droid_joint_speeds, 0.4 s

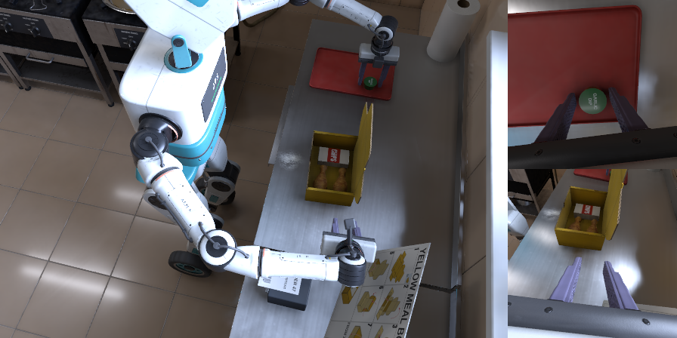R joints 82 44 -80 54 -51 87 -87, 568 -227 999, -7 71 -70, 100 9 -1, 41. L joints 92 42 -113 53 -75 74 -75, 581 409 873, 0 0 -100, 100 10 0, 61. Torso joints 386. Base. Camera 475 -759 2185, -14 47 -87, 97 25 -2

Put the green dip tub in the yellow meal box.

[0.00, 0.00, 0.00, 0.00, 0.00, 0.00, 0.00, 0.68, -0.01, 0.00, 0.00, 0.00, 0.00, -0.01, 0.00, 0.55, 0.000, 0.000, 0.000, 0.000]
